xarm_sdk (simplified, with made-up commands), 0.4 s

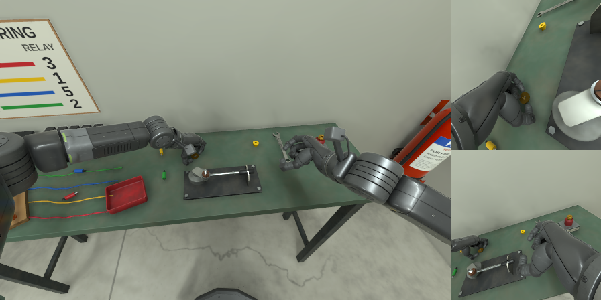R 451 -139 1007, 26 72 -64, 94 -34 0, 22, tips 16 21 106, 16 73 108, 6 44 74, -10 40 66, -22 39 60. L 566 131 857, 0 0 -100, -83 56 0, 20, tips 17 -23 107, 17 -71 108, 6 -44 74, -10 -40 65, -22 -39 59. Head 2 45. Camera 87 2 1405, 69 2 -72, 3 -100 0
right.set_servo_cartesian([451.3, -139.0, 1007.0, 180.0, -49.9, 70.0])
right.set_gripper_position(199)
right.move_thumb(16.4, 20.9, 106.2)
right.move_index(16.5, 73.0, 107.8)
right.move_middle(6.2, 43.6, 74.0)
right.move_ring(-9.9, 40.3, 66.0)
right.move_little(-21.6, 39.2, 59.9)
left.set_servo_cartesian([565.6, 131.1, 857.0, 180.0, -0.3, -124.0])
left.set_gripper_position(173)
left.move_thumb(17.3, -22.7, 106.6)
left.move_index(16.7, -70.8, 108.1)
left.move_middle(6.3, -43.8, 73.5)
left.move_ring(-9.6, -39.7, 64.9)
left.move_little(-21.5, -39.0, 58.8)
head.move(1.8, 44.6)

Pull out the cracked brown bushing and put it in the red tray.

right.set_servo_cartesian([451.2, -138.9, 1007.0, 179.9, -49.9, 70.1])
right.set_gripper_position(201)
right.move_thumb(16.3, 20.7, 106.2)
right.move_index(16.1, 73.0, 107.7)
right.move_middle(6.0, 43.7, 73.3)
right.move_ring(-10.0, 40.3, 66.1)
right.move_little(-21.4, 39.3, 60.0)
left.set_servo_cartesian([565.5, 131.2, 866.7, 180.0, -0.3, -124.0])
left.set_gripper_position(175)
left.move_thumb(17.1, -23.5, 106.7)
left.move_index(17.0, -70.4, 107.9)
left.move_middle(6.3, -43.9, 74.1)
left.move_ring(-9.6, -39.9, 66.2)
left.move_little(-21.2, -39.0, 58.7)
head.move(1.7, 44.6)
